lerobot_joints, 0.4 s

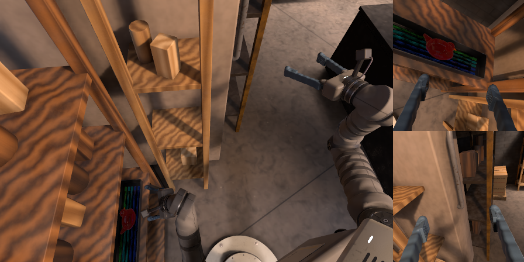R joints 52 37 9 137 160 146 -36, 519 -373 1308, 96 -4 -29, -4 -100 0, 113. L joints 12 -1 -16 127 26 -147 130, 491 257 898, 46 43 -78, 88 -34 33, 108. Camera 197 167 1838, 46 -21 -86, -47 -88 -4
{"right_j1.pos": 52.1, "right_j2.pos": 37.1, "right_j3.pos": 8.9, "right_j4.pos": 136.8, "right_j5.pos": 159.9, "right_j6.pos": 146.5, "right_j7.pos": -36.5, "right_grip.pos": 91, "left_j1.pos": 11.7, "left_j2.pos": -1.3, "left_j3.pos": -15.9, "left_j4.pos": 126.8, "left_j5.pos": 25.9, "left_j6.pos": -147.1, "left_j7.pos": 130.2, "left_grip.pos": 87}

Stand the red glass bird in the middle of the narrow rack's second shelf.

{"right_j1.pos": 52.1, "right_j2.pos": 37.1, "right_j3.pos": 8.9, "right_j4.pos": 136.8, "right_j5.pos": 159.9, "right_j6.pos": 146.5, "right_j7.pos": -36.5, "right_grip.pos": 91, "left_j1.pos": 12.6, "left_j2.pos": -3.3, "left_j3.pos": -4.5, "left_j4.pos": 118.3, "left_j5.pos": 20.3, "left_j6.pos": -147.1, "left_j7.pos": 120.5, "left_grip.pos": 87}
